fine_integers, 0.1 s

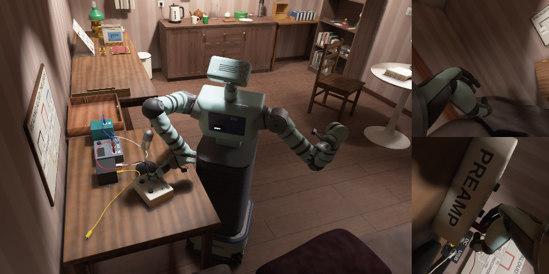R 426 -301 71, -12 -92 -38, 99 -12 -2, 10, tips 14 23 90, 14 56 92, 6 36 62. L 379 382 263, 47 -46 -76, -79 17 -59, 15, tips 14 -20 91, 14 -59 92, 5 -37 62. Base. Camera 1414 208 998, -81 -20 -55, -26 96 4
42599,-30052,7111,15891,14257,-10933,996,1399,2345,9010,1439,5561,9160,555,3641,6180,37924,38175,26333,-16420,23094,-10416,1527,1411,-1989,9063,1400,-5874,9161,463,-3679,6203,0,0,0

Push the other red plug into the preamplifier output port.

42808,-28929,7556,15888,14260,-10928,1003,1405,2335,9012,1428,5544,9161,457,3658,6337,37911,38174,26348,-16414,23096,-10397,1533,1349,-1912,9076,1386,-5862,9161,462,-3681,6197,4,-8,4
